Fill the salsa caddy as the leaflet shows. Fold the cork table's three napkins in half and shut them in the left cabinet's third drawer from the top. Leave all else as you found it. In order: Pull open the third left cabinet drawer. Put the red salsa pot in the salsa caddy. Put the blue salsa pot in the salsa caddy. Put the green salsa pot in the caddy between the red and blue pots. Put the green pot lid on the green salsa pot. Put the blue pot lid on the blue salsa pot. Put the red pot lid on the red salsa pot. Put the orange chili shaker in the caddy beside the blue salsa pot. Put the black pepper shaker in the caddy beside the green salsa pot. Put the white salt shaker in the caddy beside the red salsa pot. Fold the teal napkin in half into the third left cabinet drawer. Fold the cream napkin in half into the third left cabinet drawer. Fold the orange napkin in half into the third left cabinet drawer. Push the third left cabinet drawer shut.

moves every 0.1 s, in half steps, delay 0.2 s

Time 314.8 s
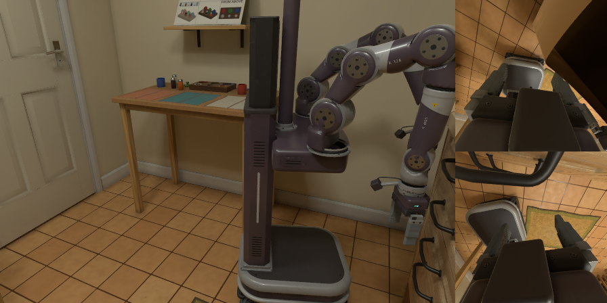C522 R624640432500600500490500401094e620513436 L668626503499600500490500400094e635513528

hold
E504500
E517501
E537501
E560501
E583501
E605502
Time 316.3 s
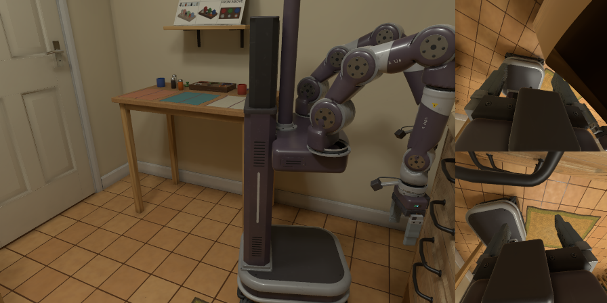C522 R624640432500600500490500401094e620513436 L668626503499600500490500400094e635513528

E683503
E675503
E663502
E649502
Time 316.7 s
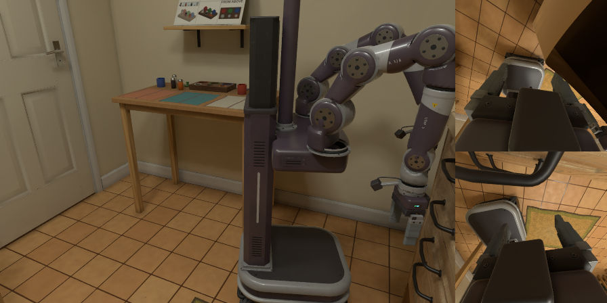C522 R624640432500600500490500401094e620513436 L668626503499600500490500400094e635513528

E632502
E613502
E591502
E568501
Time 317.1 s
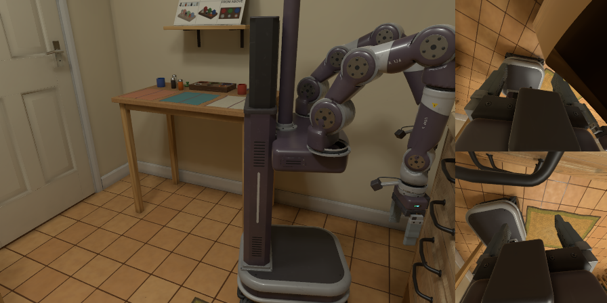C522 R624640432500600500490500401094e620513436 L668626503499600500490500400094e635513528

E543501
hold
hold
hold
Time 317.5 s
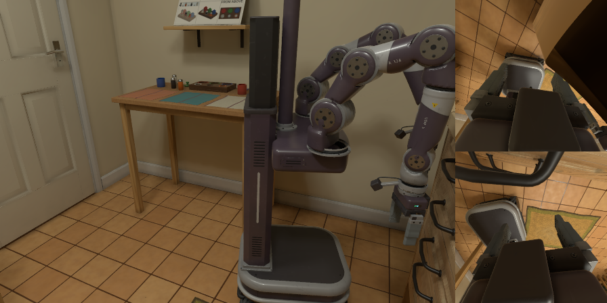C522 R624640432500600500490500401094e620513436 L668626503499600500490500400094e635513528

hold
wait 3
E500510
E500536
E500568
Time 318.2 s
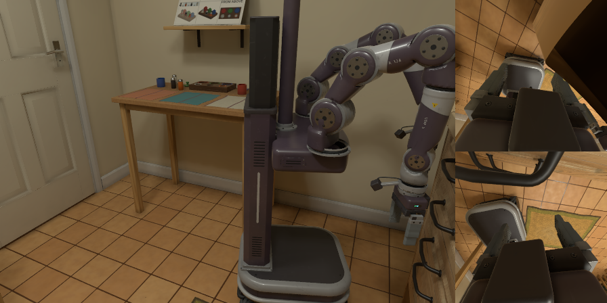C522 R624640432500600500490500401094e620513436 L668626503499600500490500400094e635513528

E500592
E500597
E500580
hold
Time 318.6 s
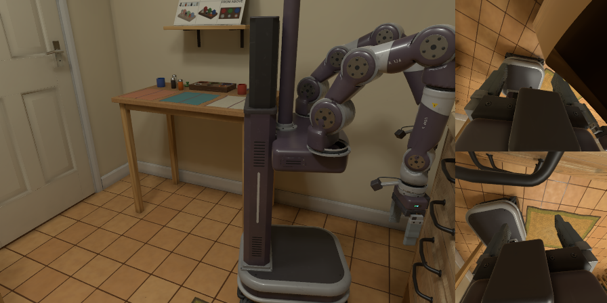C522 R624640432500600500490500401094e620513436 L668626503499600500490500400094e635513528

hold
hold
hold
hold
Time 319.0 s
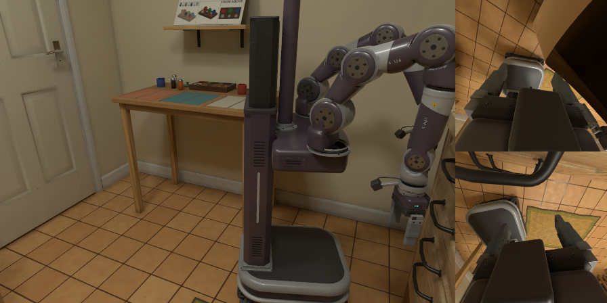C522 R624640432500600500490500401094e620513436 L668626503499600500490500400094e635513528

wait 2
B499499499
B493495494
B483488486
B473480477
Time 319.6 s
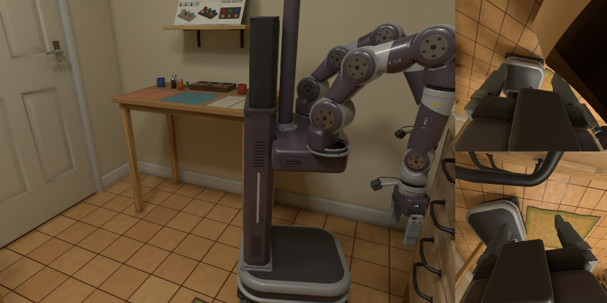C522 R624640432500600500490500401094e620513435 L668626503499600500490500400094e635513528

B464474469
B456469463
B450466458
B447463455
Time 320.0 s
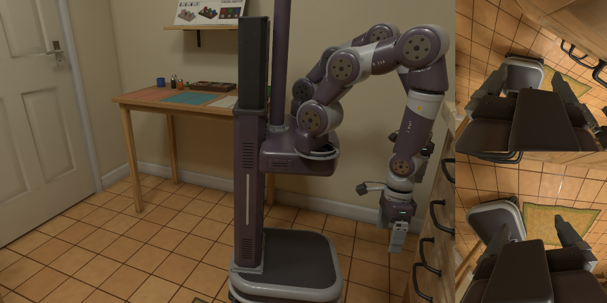C522 R607640423500600500484500401094e603513426 L656626490499600500484500401094e625513518

B445462453
B446462454
B448464456
B452467459
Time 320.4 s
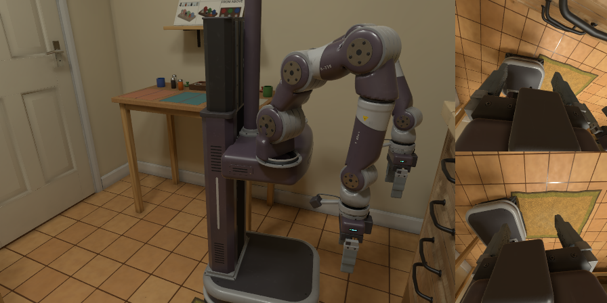C522 R570640406500600500471500404094e567513410 L628626466499600501472500404094e600513498

B459472464
B467477471
B476482480
B486489488
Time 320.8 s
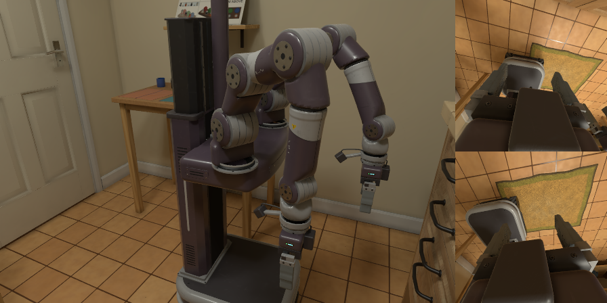C522 R535640395500600500460500408094e533513399 L599626448500600501460501408094e576513482

hold
hold
hold
hold
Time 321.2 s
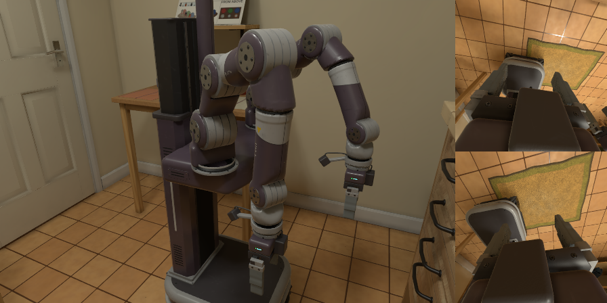C522 R522640392500600500456500410094e520513396 L588626442500600501456500410094e567513478

hold
hold
hold
E499500
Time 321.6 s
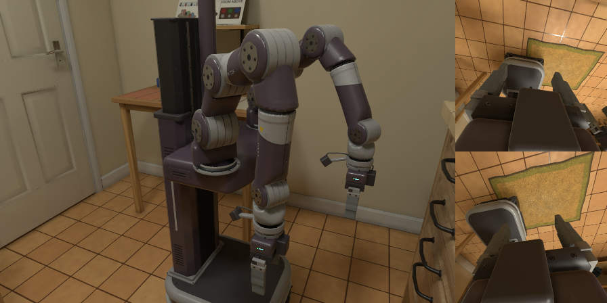C522 R523640392500600500456500410094e520513396 L589626443499600501457500410094e567513478

E489499
E466497
E435493
E403490
E375487
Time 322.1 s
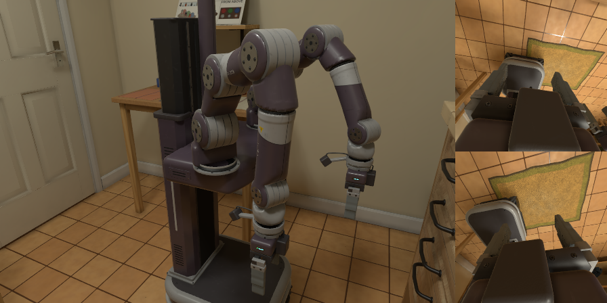C522 R523640392500600500456500410094e520513396 L589626443499600501457500410094e567513478

E354484
E342483
E341483
E351484
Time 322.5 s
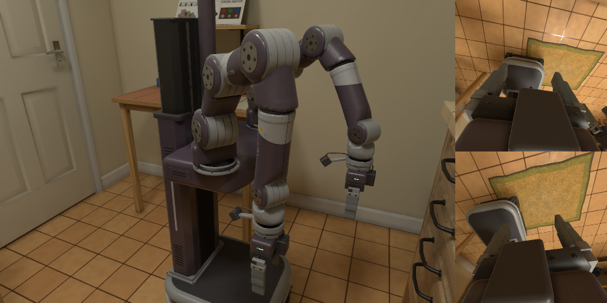C522 R523640392500600500456500410094e520513396 L589626443499600501457500410094e567513478

E370486
E397489
E430493
hold
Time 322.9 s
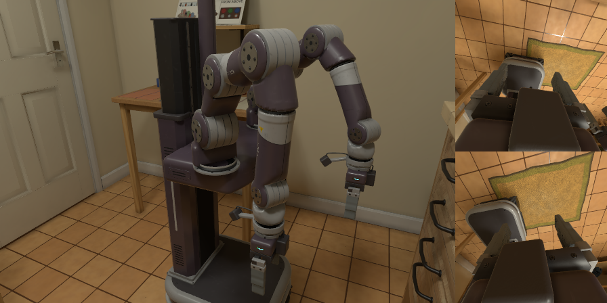C522 R523640392500600500456500410094e520513396 L589626443499600501457500410094e567513478

hold
hold
hold
hold
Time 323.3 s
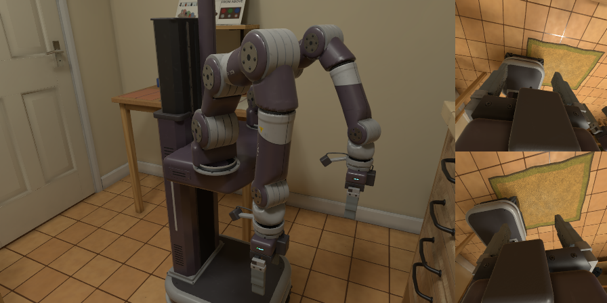C522 R523640392500600500456500410094e520513396 L589626443499600501457500410094e567513478

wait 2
L505502502500506496500
L512508504503512490495
L521514505505518485500
L527516505504522483496
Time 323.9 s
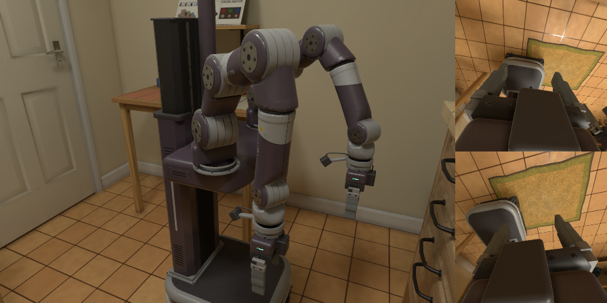C522 R523640392500600500456500410094e520513396 L590627443500600501455501411094e567513478

L527516505506522481500
L528518507506522481497
L528518507506524481500
L530516506506524481497
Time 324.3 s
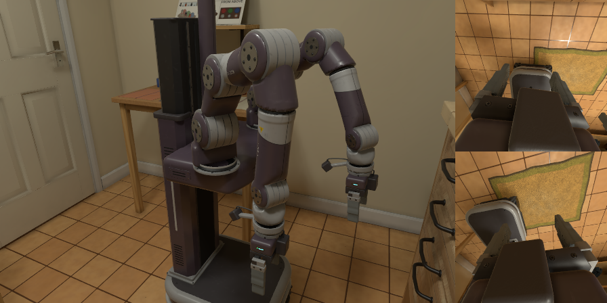C522 R523640392500600500456500410094e520513396 L595630443512599504443510418086e567516475

L529516504508524480500
L529516504508524480497
L527516505505524479500
L527516505505524479497
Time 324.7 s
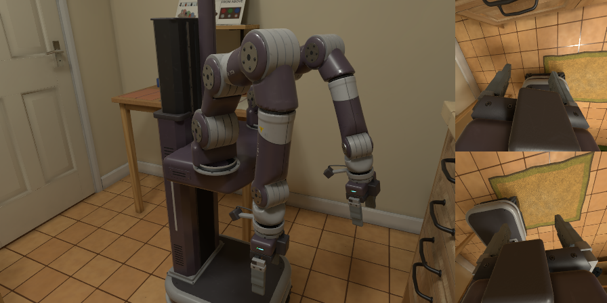C522 R523640392500600500456500410094e520513396 L601634444526597505432522430080e567519473

L529514502506524481500
L529514502506524481497
L527516503506524481500
L527516503505524479497
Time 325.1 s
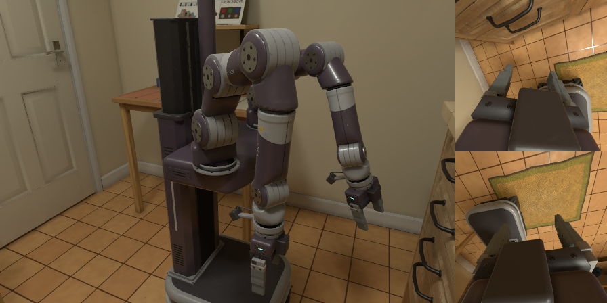C522 R523640392500600500456500410094e520513396 L607638445540592504424535444074e567524472

L527514503505524479500
L529514502506524481497
L529514502506524481500
L527514503506524481497
